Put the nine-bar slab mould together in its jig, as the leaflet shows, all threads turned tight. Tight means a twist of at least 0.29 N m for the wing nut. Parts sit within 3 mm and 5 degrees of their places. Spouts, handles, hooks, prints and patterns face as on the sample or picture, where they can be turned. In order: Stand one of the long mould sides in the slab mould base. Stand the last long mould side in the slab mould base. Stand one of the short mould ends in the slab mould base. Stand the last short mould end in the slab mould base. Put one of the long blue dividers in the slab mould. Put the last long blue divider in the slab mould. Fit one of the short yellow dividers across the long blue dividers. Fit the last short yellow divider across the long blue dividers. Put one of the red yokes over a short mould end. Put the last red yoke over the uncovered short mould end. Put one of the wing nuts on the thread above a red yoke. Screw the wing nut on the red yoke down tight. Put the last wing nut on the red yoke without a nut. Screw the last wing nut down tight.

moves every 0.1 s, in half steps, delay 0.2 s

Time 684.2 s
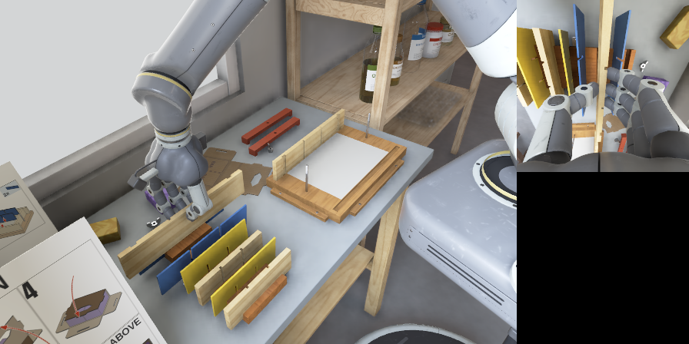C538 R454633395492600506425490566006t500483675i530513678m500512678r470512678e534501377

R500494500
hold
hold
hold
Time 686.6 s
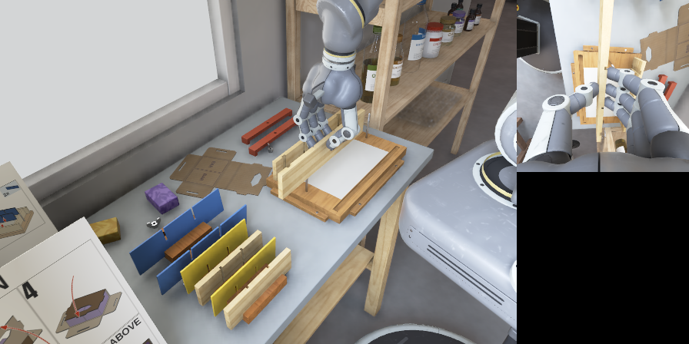C538 R531621431492599507425490565006t500483675i530513678m500512678r470512678e582480378

R592502546
R590510543
R567544532
R538576518
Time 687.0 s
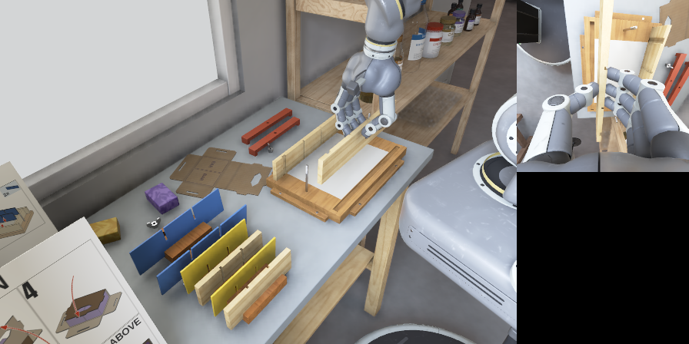C538 R552622442492599507425489565006t500483675i530513678m500512678r470512678e587480377

R514584508
R503576503e453526568
R501554499
R500532497
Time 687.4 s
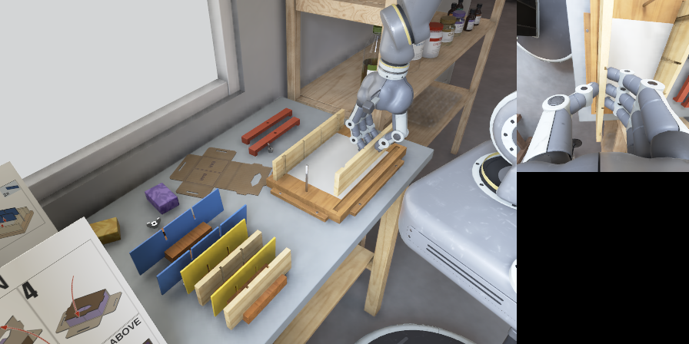C538 R560637445492600506425490565006t500483675i530513678m500512678r470512678e581483390

R499514499
R499504499m500488495r500491496
hold
hold
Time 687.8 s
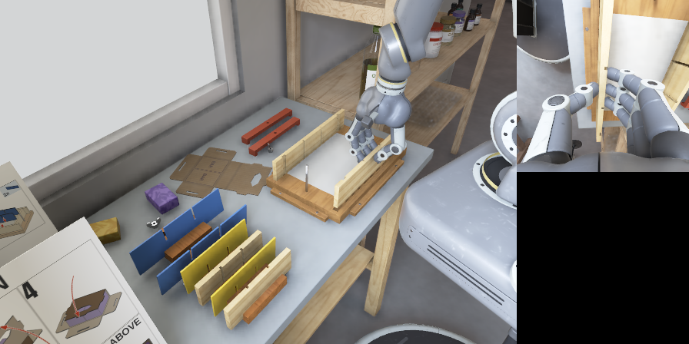C538 R560644445493600507425490565006t500483675i530513678m500512678r470512678e576486398

hold
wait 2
R499504501499498501500
R499506501
R501508501499498501500
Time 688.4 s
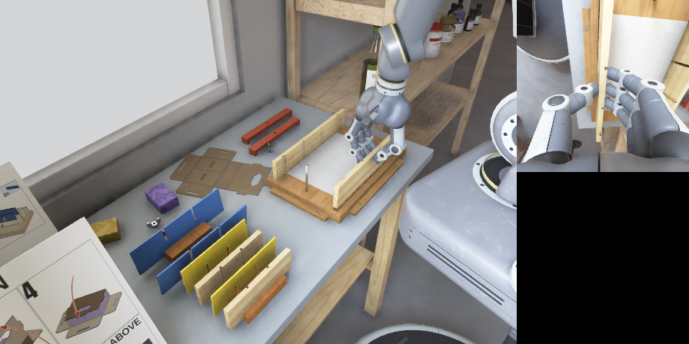C538 R560644445493599507425490565006t500483675i530513678m500512678r470512678e576486398

R500508500
R501506501
R503504503
R500504500
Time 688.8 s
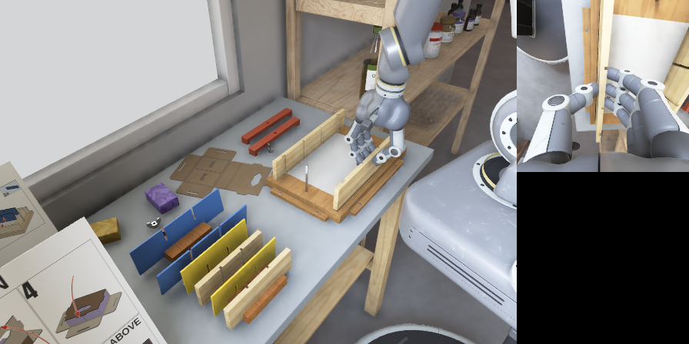C538 R560646445492599506424490564006t500483675i530513678m500512678r470512678e576487401

R499506499501500499500
R499506499
R500504500
hold
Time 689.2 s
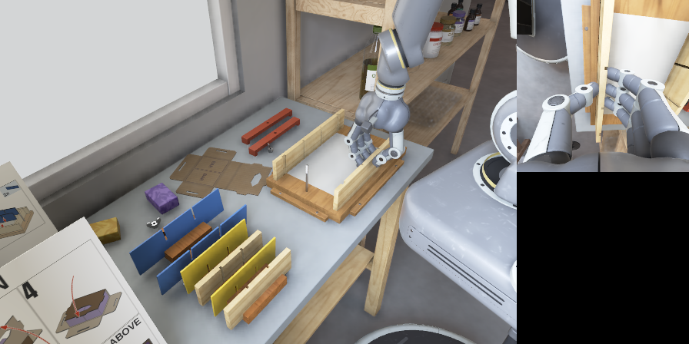C538 R560647445492600506424490564006t500483675i530513678m500512678r470511678e576488402

R500502500
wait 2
Rt500509497i500495498m500494498r500496499
R500498500t500500499i500499500m500499500r500499500
Rt500498500i500501500m500501500r500501500
R500494500t500498500i500503500m500503500r500503500
